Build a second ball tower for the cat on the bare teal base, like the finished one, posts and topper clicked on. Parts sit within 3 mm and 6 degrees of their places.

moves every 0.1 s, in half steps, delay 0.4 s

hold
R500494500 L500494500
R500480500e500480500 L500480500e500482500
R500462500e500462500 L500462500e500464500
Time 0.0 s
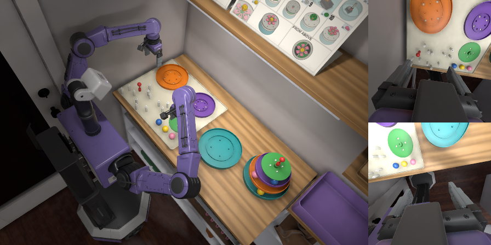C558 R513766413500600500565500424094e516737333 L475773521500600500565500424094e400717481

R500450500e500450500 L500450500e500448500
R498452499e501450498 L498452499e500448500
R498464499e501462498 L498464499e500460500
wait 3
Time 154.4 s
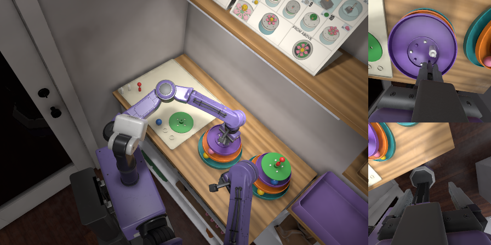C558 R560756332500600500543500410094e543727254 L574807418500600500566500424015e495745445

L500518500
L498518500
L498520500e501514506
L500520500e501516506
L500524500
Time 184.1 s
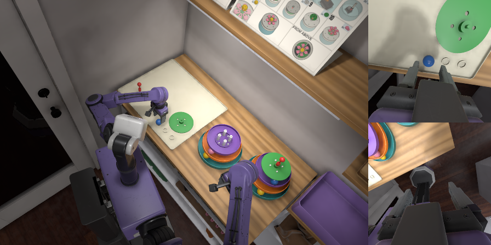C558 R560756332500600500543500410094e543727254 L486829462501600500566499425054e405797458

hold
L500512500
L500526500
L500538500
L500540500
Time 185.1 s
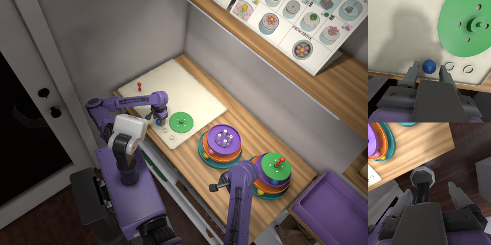C558 R560756332500600500543500410094e543727254 L486838462500600500565500424054e405801455

L500500500500500500478
hold
hold
hold
hold
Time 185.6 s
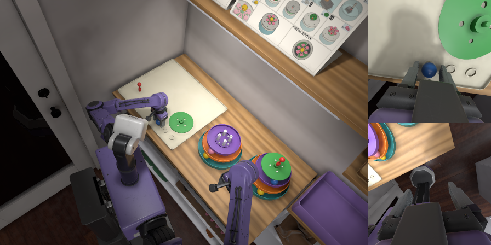C558 R560756332500600500543500410094e543727254 L486841462500600500565500424054e405804453

hold
L500490500
L501480498
L505462495
L516448490
L539434476e534408561
L564428461e555358579
L588428447e582314578
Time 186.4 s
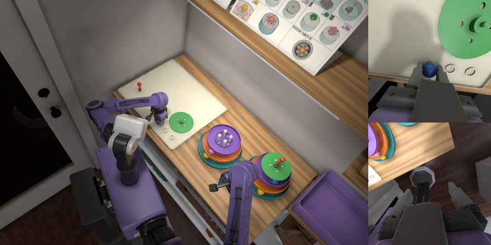C558 R560756332500600500543500410094e543727254 L486839462500600500565500424036e405802455

L600432439e606292558
L605436436e619296528
L607442433
L610446431
L612448430
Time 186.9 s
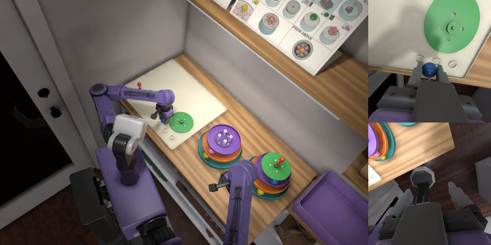C558 R559756332500600500543500410094e543728254 L496826456499600500565501424036e414779467

L614452430
L614456430
L614460428
L614462428e613464442
L612468428e609478441
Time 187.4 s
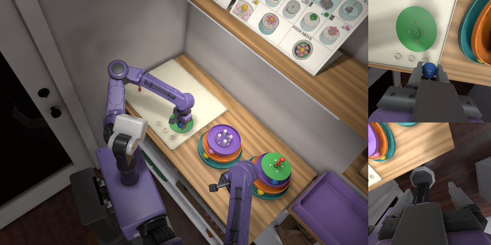C558 R560756332500600500543500410094e543727254 L521812441499600501565501424036e447737466

L609474433e603490441
L598484440e591498444
L584494450
L562506461
L545516474
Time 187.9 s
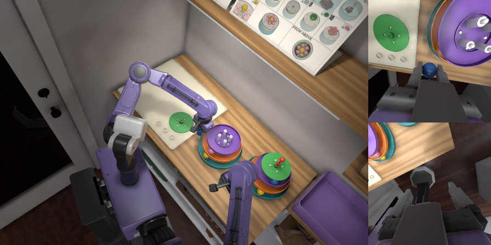C558 R560756332500600500543500410094e543727254 L543805426499600500565501424036e468729456

L526524487
L513528495
L504522501
hold
hold
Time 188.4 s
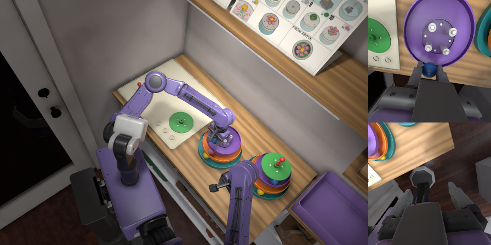C558 R560756332500600500543500410094e543727254 L561804416499600500565501424036e485730445

hold
L498510500
L498522500
L498530500
L500528500500500500510e506516507
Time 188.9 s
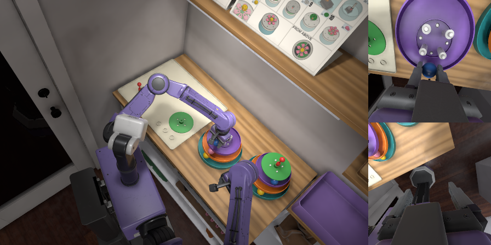C558 R560756332500600500543500410094e543727254 L562808415500600500565500424036e487731444

L500520500
hold
hold
hold
L500478500
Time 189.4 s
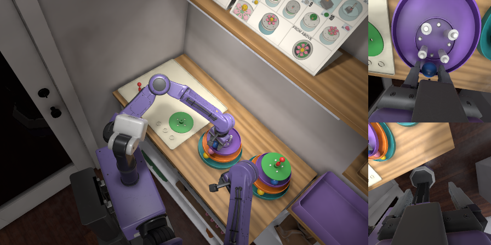C558 R560756332500600500543500410094e543727254 L562813415500600500565500424046e488733445

L500456500
L497440505
L490442511
L473456532500504500500
L452476556500508500500e443496543
L432500581500514500500e424510565
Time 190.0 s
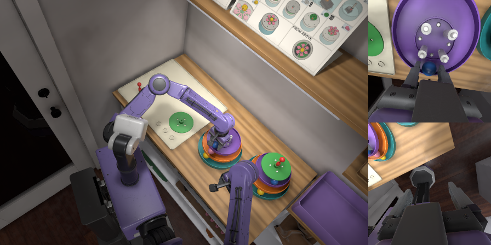C558 R560756332500600500543500410094e543728254 L562810415500600500565500424046e487732445

L420516599500516500496e412522574
L413530605500518500500e407530571
L413536605500520502500e406540567
L414544600500522502500e406548561
L416550600500522502500e408554552
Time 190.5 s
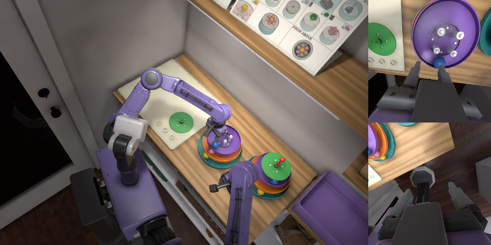C558 R560756332500600500543500410094e543728254 L555802423500600500562500422046e477730451

L418560597500520502500e409562546
L421564595500520502500
L429566584500518502500
L440568573502516501500
L454566555502512501500
